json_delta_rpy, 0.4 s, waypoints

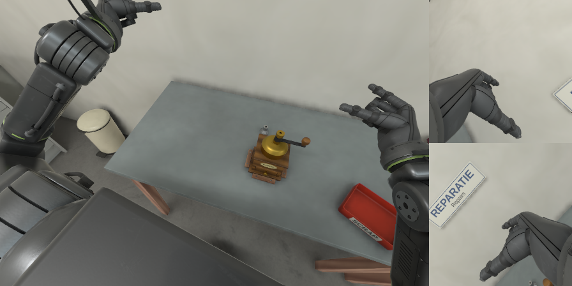R 486 -105 400, 49 87 2, 87 -49 2, 60, tips 13 -10 103, 13 87 104, 5 37 63, -8 33 57, -18 32 52. L 469 367 503, 93 -38 1, -38 -92 -7, 60, tips 13 11 103, 13 -88 104, 5 -37 63, -9 -33 55, -18 -33 50. Base. Camera 118 33 626, 53 25 -81, 43 -90 0

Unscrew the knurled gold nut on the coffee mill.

{"right": {"position": {"x": 4.7, "y": 14.8, "z": -19.4}, "rotation": {"roll": -11.4, "pitch": 6.5, "yaw": -0.6}, "grip": 0.50, "thumb": {"thumb_x": 0.0, "thumb_y": 13.5, "thumb_z": 1.4}, "index": {"index_x": 0.1, "index_y": -13.5, "index_z": 1.1}, "middle": {"middle_x": 0.0, "middle_y": -0.4, "middle_z": 0.1}, "ring": {"ring_x": 0.0, "ring_y": 0.6, "ring_z": -2.1}, "little": {"little_x": 0.4, "little_y": 0.5, "little_z": -1.5}}, "left": {"position": {"x": -0.2, "y": 0.1, "z": 0.0}, "rotation": {"roll": 0.1, "pitch": 0.1, "yaw": 0.0}, "thumb": {"thumb_x": -0.1, "thumb_y": -0.3, "thumb_z": 0.1}, "index": {"index_x": 0.2, "index_y": -1.4, "index_z": -0.1}, "middle": {"middle_x": 0.0, "middle_y": -0.3, "middle_z": 0.6}, "little": {"little_x": -0.1, "little_y": -0.2, "little_z": 0.5}}}
